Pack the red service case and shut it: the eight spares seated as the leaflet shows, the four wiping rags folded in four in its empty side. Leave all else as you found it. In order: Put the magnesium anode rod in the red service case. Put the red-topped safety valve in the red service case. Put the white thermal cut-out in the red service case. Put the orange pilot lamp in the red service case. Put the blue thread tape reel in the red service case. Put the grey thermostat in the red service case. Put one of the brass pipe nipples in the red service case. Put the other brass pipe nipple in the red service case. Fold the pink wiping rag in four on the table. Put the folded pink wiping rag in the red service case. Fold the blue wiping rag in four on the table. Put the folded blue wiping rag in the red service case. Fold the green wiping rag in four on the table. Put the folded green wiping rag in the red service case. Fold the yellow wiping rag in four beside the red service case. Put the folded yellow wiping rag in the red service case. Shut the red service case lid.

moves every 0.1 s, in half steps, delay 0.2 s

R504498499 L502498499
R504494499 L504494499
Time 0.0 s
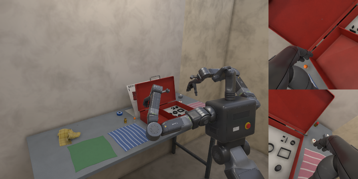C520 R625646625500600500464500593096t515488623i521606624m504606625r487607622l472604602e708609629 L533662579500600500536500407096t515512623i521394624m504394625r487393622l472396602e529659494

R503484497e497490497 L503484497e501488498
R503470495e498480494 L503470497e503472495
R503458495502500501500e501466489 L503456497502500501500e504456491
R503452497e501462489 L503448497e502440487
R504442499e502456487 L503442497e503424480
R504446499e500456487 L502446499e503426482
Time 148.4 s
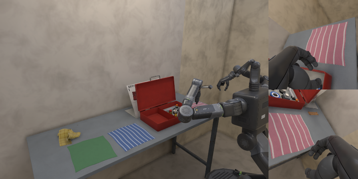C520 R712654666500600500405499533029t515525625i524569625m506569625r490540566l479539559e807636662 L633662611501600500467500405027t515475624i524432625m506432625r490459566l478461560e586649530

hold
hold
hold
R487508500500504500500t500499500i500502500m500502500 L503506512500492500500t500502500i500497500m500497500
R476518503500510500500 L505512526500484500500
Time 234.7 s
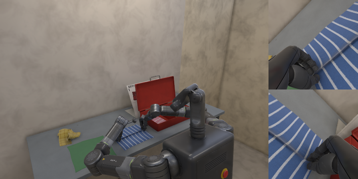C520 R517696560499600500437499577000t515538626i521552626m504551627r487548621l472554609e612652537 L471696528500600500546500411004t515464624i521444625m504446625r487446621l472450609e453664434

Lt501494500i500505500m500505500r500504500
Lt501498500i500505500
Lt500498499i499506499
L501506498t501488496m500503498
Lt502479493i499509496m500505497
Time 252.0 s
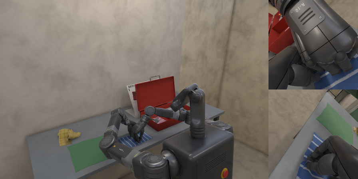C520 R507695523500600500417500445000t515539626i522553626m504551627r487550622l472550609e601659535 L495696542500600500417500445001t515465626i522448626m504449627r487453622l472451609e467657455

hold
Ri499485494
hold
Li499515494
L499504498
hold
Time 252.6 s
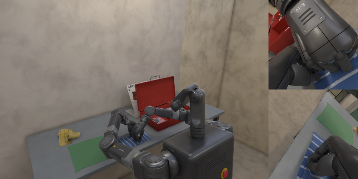C520 R507695523500600500417500445000t514539625i521551626m504550626r487547622l472549609e601659535 L495696542500600500417500445000t514463626i520448626m504448627r487453622l472451609e467657455

R503504497
R503498497 L499498498
R501494498 L499492498
R501484498 L498484499
R501474498 L499474498
R501466498 L501466496
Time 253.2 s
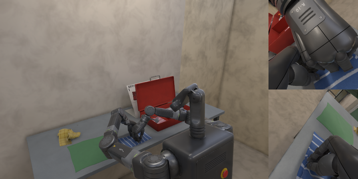C520 R507695523500600500417500445000t515539625i521551626m504550626r487547622l472549609e601659535 L495696542500600499417499445000t514462626i519447626m504448627r487453622l472451609e467657455

R501462498 L501460496
R501456498 L501454498
R501450498 L502450499
R501448498 L501450498
R499452498 L501452498
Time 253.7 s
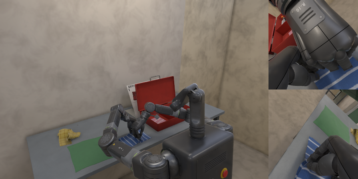C520 R507687523500600500417500445000t515539625i521551626m504550626r487547622l472549609e600655536 L495687542500600500417500445000t514462626i519447626m504448627r487453622l472451609e467653456

R499470498 L501468498
hold
hold
hold
R501482498 L499484498
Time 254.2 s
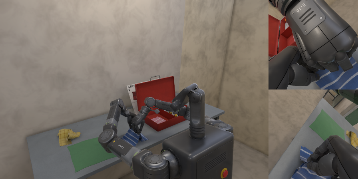C520 R507679523500600500417500445000t515539625i521551626m504550626r487547622l472549609e599651536 L495679542500600499417500445000t514462626i519447626m504448627r487453622l472451609e467649457

R501466496 L499468498
R498452494e492470500 L500452494502500499500
R497450488 L499450488
R494450481 L494450479
R491456469 L490460467
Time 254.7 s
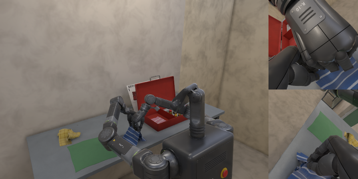C520 R507672523500600500417500445000t515539625i521551626m504550626r487547622l472549609e599648536 L495673541500600500417500445000t514462626i519447626m504448627r487453622l472451609e467646457

R488466458 L487468456e466492470
R485472448 L485474448e462496461
R483478442 L483478442
R483478442 L483478442
R488484451 L487484454
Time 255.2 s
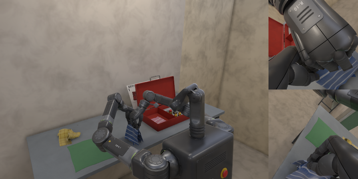C520 R504664514500600500417500445000t515539625i521551626m504550626r487547622l472549609e594643536 L492664532500600500417500445000t514462626i519447626m504448627r487453622l472451609e461643451

R492488467 L490488467
R497494484 L497494484
hold
R502498499
hold
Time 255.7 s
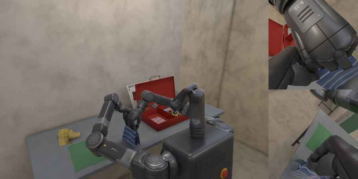C520 R501661505500600500417500445000t515539625i521551626m504550626r487547622l472549609e590641534 L489662524500600500417500445000t514462626i519447626m504448627r487453622l472451609e455644444

hold
L501496498
hold
R504498499 L502494499
hold
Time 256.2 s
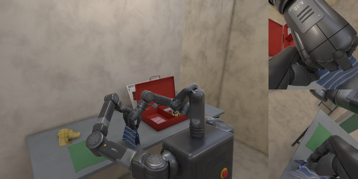C520 R501661505500600500417500445000t515539625i521551626m504550626r487547622l472549609e590641534 L489662524500600500417500445000t514462626i519447626m504448627r487453622l472451609e455644444

hold
hold
L501498498
B502497500
B508489501
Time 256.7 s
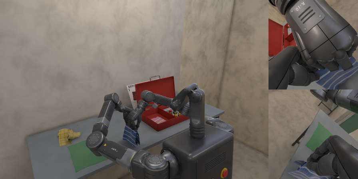C520 R501661505500600500417500445000t515539625i521551626m504550626r487547622l472549609e590641534 L489661524500600500417500445000t514462626i519447626m504448627r487453622l472451609e455643444

B515477501
B523465502
B529456502
B533450502
B535447502
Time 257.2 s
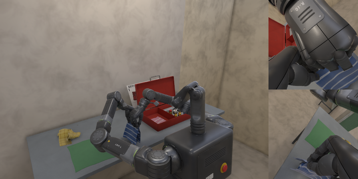C520 R506661516500600500417501444000t515539625i521551626m504550626r487547622l472549609e594641544 L493661535500600500417500444000t514462626i519447626m504448627r487453622l472451609e459644453

B536446503
B535449503
B532453502
B527460502
B521469502
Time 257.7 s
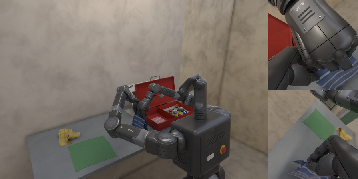C520 R518661546500600500417500444000t515539625i521551626m504550626r487547622l472549609e605641573 L505661565500600500417500444000t514462626i519447626m504448627r487453622l472451609e471644481

B513480501
hold
hold
hold
hold
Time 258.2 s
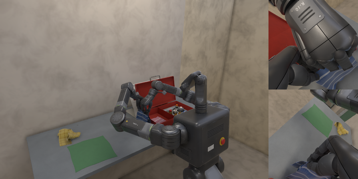C520 R523661560500600500418500443000t515539625i521551626m504550626r487547622l472549609e611640589 L511661578500600500418500443000t514462626i519447626m504448627r487453622l472451609e477644496

hold
hold
hold
hold
hold
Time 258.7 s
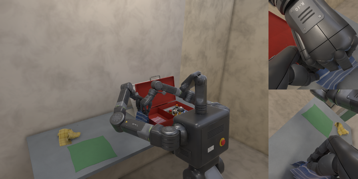C520 R523661559500600500418500443000t515539625i521551626m504550626r487547622l472549609e611641589 L510661577500600500418500443000t514462626i519447626m504448627r487453622l472451609e477644496

hold
hold
hold
hold
hold
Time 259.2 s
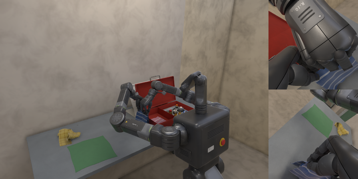C520 R523661558500600500418500443000t515539625i521551626m504550626r487547622l472549609e611641589 L510661577500600500418500443000t514462626i519447626m504448627r487453622l472451609e477644496

hold
hold
hold
hold
hold
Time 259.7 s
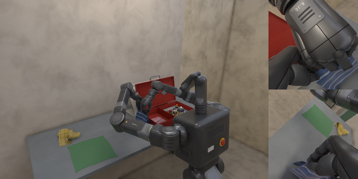C520 R523661558500600500418500443000t515539625i521551626m504550626r487547622l472549609e611641589 L510661577500600500418500443000t514462626i519447626m504448627r487453622l472451609e477644496

hold
hold
hold
hold
hold
